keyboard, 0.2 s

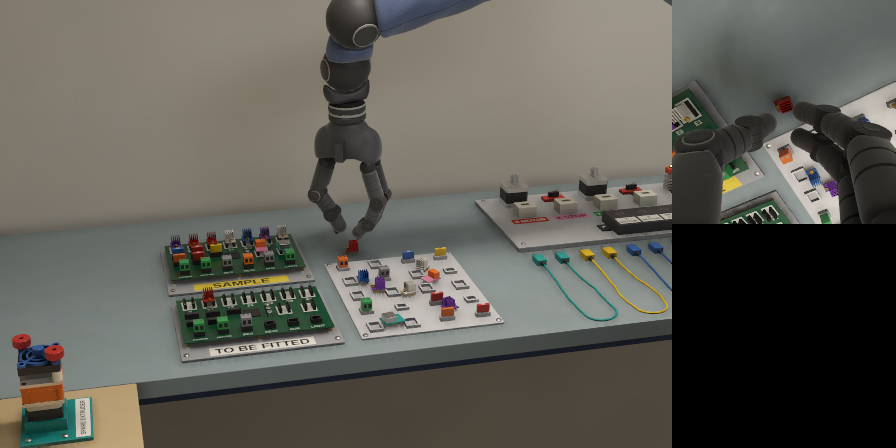R 18 718 1711, 2 100 0, 95 -2 -31, 15, tips 0 -19 177, 15 18 178, -15 18 178. Base. Camera 774, 0 39 92, 100 1 0

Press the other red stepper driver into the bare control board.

-
